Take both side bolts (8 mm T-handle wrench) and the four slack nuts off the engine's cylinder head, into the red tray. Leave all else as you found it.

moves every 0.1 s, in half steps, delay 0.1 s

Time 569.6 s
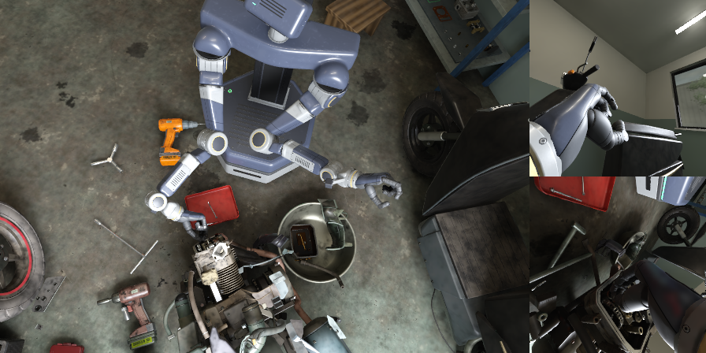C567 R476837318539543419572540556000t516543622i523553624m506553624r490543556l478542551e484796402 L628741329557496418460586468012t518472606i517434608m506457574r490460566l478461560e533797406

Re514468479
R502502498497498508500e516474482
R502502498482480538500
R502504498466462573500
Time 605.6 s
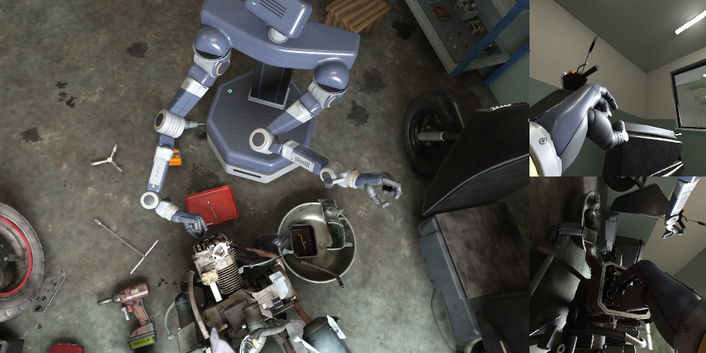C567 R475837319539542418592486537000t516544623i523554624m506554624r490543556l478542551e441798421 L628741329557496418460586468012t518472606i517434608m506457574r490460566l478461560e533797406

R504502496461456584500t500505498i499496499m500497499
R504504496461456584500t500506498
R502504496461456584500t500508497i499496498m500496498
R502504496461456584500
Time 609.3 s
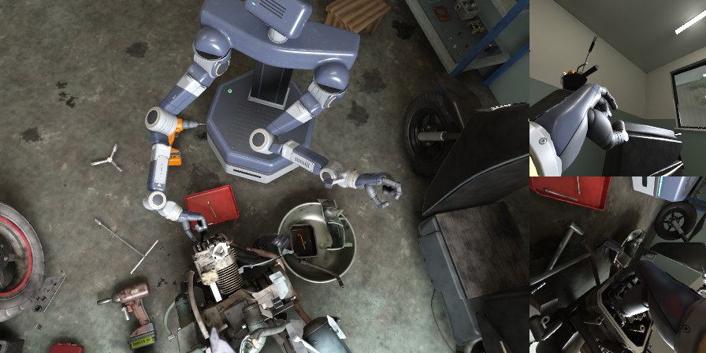C567 R475838318539543418580528553016t515532624i524562625m506562625r490540566l478539559e436791419 L628741329557496418460586468012t518472606i517434608m506457574r490460566l478461560e533797406

R502500500542548410500
R502500500542548412500
R502500502540546414500
R502500502540546412500
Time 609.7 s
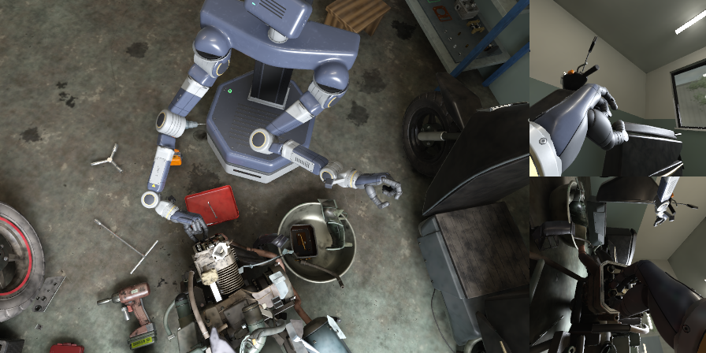C567 R475838319539544419587455517016t515532624i524562625m506562625r490540566l478539559e443801423 L628741329557496418460586468012t518472606i517434608m506457574r490460566l478461560e533797406

R502498502542548412500
R502498502542548412500
R500498502540548412500
R502498500542546412500
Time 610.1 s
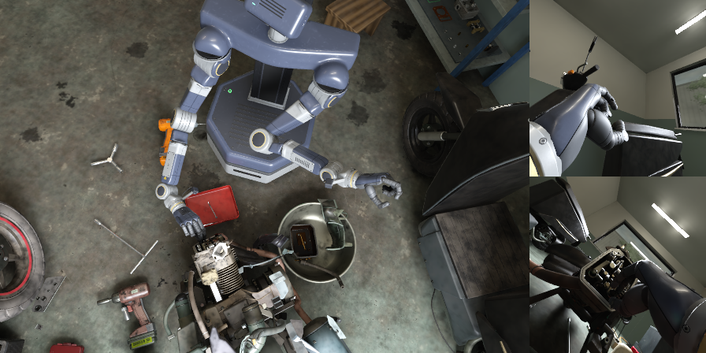C567 R475838319539543419537412471016t515532624i524562625m506562625r490540566l478539559e452814435 L628741329557496418460586468012t518472606i517434608m506457574r490460566l478461560e533797406

R502498500539546416500
R502498502534538429500
R504498502526528447500
R504498498513516471500
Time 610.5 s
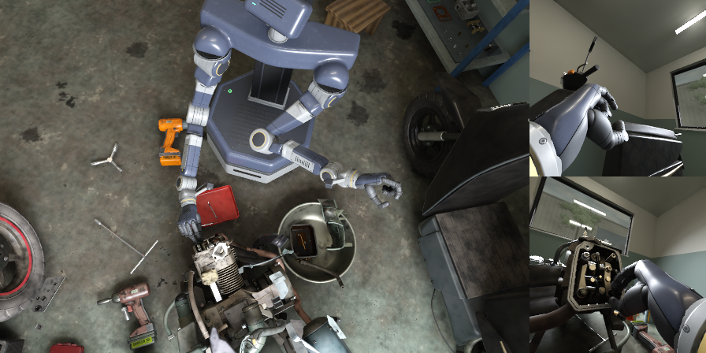C567 R475838319540543419473421445016t515532624i524562625m506562625r490540566l478539559e465822448 L628741329557496418460586468012t518472606i517434608m506457574r490460566l478461560e533797406

R504500496t500503501i500497501m500495500
Rt500504501i500496501
Rt500505500i499494500m500494500
Rt500506499i499498499m500494499
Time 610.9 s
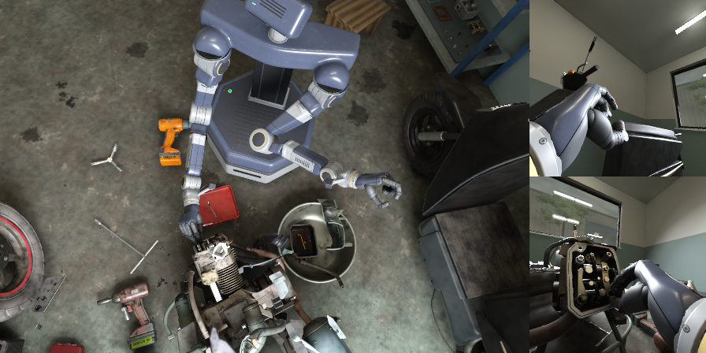C567 R475839318539543419464426443010t515534625i524560626m506558626r490540566l478539559e468823449 L628741329557496418460586468012t518472606i517434608m506457574r490460566l478461560e533797406

Rt500506500m500494500
Rt500504499i499495499m500498499
Rt501509496i499491498m499496497r500501498l501500498
Rt501512495i499490497m499494496r500500497
Rr500500497l501500497
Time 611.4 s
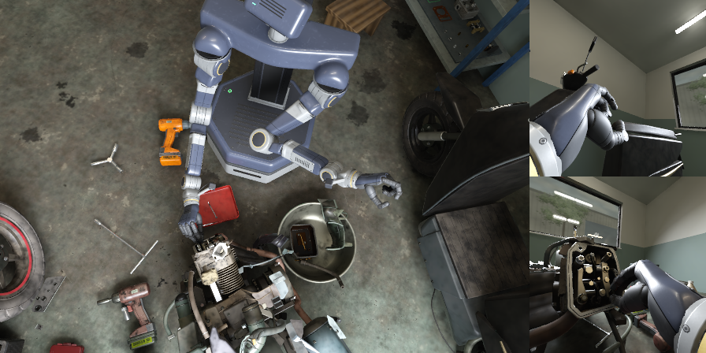C567 R475839318539543419464426443005t515537624i524558626m506556626r490540565l479539558e468823449 L628741329557496418460586468012t518472606i517434608m506457574r490460566l478461560e533797406

Rr500500497
Ri498493498r500500497l500500498
Rr500500497l500500498
hold
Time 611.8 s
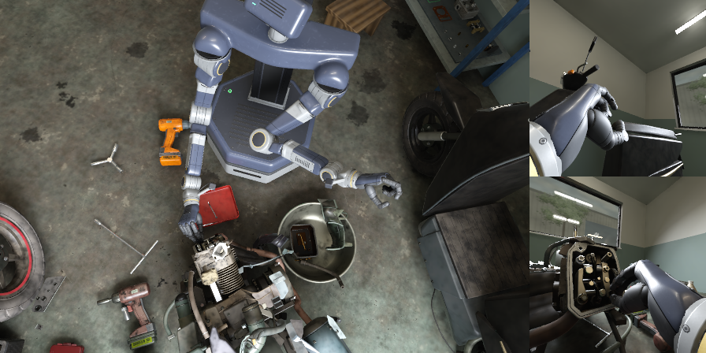C567 R475839318539543419464426443004t515538624i525557626m506555625r490540561l479540555e468823449 L628741329557496418460586468012t518472606i517434608m506457574r490460566l478461560e533797406

Rt501512496r500500497l500501498
Ri498492497l500501498
Rm500493496r500501498l500501498
R502498500l500501498
